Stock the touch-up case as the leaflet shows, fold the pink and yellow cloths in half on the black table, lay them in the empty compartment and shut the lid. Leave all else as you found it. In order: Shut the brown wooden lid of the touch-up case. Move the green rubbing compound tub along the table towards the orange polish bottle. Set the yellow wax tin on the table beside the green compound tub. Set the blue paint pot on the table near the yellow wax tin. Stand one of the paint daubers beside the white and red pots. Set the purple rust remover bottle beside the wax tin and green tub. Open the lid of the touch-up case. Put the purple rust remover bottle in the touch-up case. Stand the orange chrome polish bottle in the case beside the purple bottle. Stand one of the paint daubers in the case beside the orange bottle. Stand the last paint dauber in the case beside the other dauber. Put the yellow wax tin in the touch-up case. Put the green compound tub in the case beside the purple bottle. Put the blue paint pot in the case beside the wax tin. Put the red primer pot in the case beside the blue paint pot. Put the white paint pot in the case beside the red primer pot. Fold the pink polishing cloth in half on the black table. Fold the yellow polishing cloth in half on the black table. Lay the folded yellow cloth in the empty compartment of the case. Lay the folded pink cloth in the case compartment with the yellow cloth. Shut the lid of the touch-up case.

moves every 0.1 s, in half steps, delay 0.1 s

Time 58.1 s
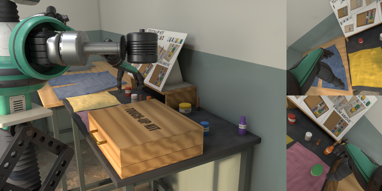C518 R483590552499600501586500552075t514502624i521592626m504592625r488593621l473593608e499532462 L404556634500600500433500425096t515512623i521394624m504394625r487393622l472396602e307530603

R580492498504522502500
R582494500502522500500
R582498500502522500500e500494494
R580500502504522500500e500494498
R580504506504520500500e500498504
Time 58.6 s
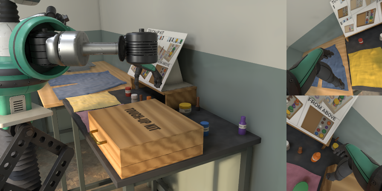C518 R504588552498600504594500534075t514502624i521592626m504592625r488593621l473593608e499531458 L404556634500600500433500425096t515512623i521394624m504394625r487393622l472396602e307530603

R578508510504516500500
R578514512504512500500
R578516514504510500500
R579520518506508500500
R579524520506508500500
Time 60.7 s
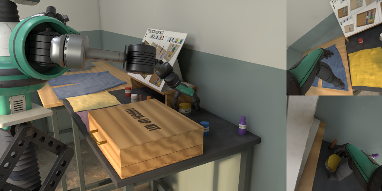C518 R546619562498599512599500514071t515504624i521591626m504590625r488591621l473590609e498543474 L404556634500600500433500425096t515512623i521394624m504394625r487393622l472396602e307530603

Rt500505500i500489500m500489500r500489500l500495500
R500500500t500504500i500496500m500495500r500495500l500497500
Rt500499500m501500500r500496500l500497500
Rt500507500i500498500m500499500r500496500l500496500
Rt500513499i500494499m500497499
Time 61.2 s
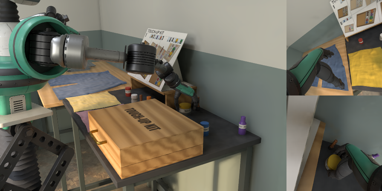C518 R546619562498599512599500514053t515512624i521580626m504581625r488578621l473579610e498543474 L404556634500600500433500425096t515512623i521394624m504394625r487393622l472396602e307530603

Rt501517498i500492499m500495499
hold
Rt501516498i499490499m500491499r500497500l500497500
hold
Rt500514498i500491499m500492499
Rt500513498i500493499m501494499
Rt500511498i500494499m501495499
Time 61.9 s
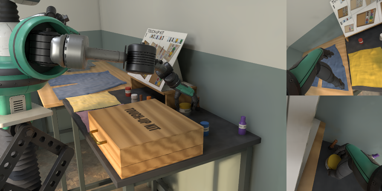C518 R546619562498599512599500514049t515515624i521578625m503580626r488573622l473575610e498543474 L404556634500600500433500425096t515512623i521394624m504394625r487393622l472396602e307530603

Rt500509499i500495499
R500500498t500508499i500496500m500495499
hold
Rt500509499
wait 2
Rt500514498i499494499m500494499
Rt501518498i499492499m500493499
Ri499491499
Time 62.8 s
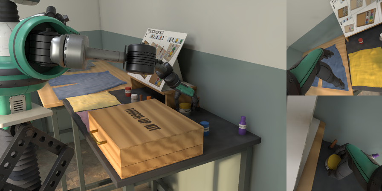C518 R546619561498599512599500514049t515514624i521578625m504579625r488573621l473575610e498543474 L404556634500600500433500425096t515512623i521394624m504394625r487393622l472396602e307530603

Rt501519498m500492499l500499500
Rt500518497r500499500
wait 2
R500488500i500490499m501492498r500498500
R500474500
R500460500
R496450496
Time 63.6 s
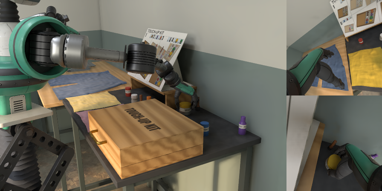C518 R546616562498599512599500514049t515515624i521578626m504579626r488572622l472574610e498542474 L404556634500600500433500425096t515512623i521394624m504394625r487393622l472396602e307530603

R492428490e507466478
R488412486
R484412486
R478424487
R466440491500496502500
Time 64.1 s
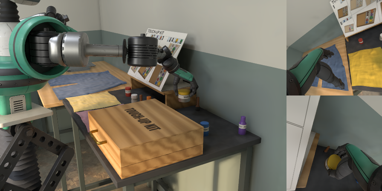C518 R544599559499599512599500513049t515515624i521578626m504579626r488572622l472574610e499535467 L404556634500600500433500425096t515512623i521394624m504394625r487393622l472396602e307530603

R456452493500494502500
R442466496498490500500
R430472500500488500500
R422484500500486500500e498488484
R418490502500486500500
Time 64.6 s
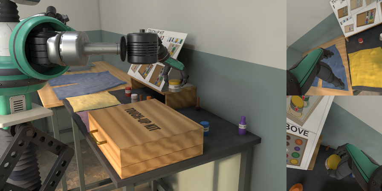C518 R531587558498599512598500520049t515515624i521578626m504579626r488572622l472574610e499532461 L404556634500600500433500425096t515512623i521394624m504394625r487393622l472396602e307530603

R416494502500486502500
R416496504500488502500
R418496508500488500500
R418500512498486500500
R420502516498482502500
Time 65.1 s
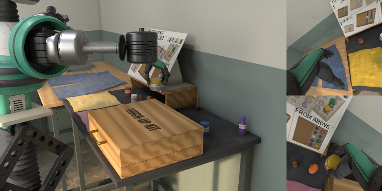C518 R510585559497599512595500531049t515515624i521578626m504579626r488572622l472574610e499531460 L404556634500600500433500425096t515512623i521394624m504394625r487393622l472396602e307529603

R421504520500480502500e501496524
R421508526500478500500
R423510530500476500500
R425510534500476500500
R425512534500476502500
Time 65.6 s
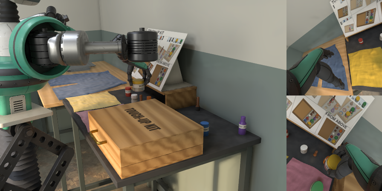C518 R489587564494599511588500547049t515515624i521578626m504579626r488572622l472574610e500531466 L404556634500600500433500425096t515512623i521394624m504394625r487393622l472396602e307530603

R423514534500476502500e495504550
R423516534500476500500e495502550
R429520532500478500500e493506548
R437528528500478500500e493514540
R451538523500482500500e491518536
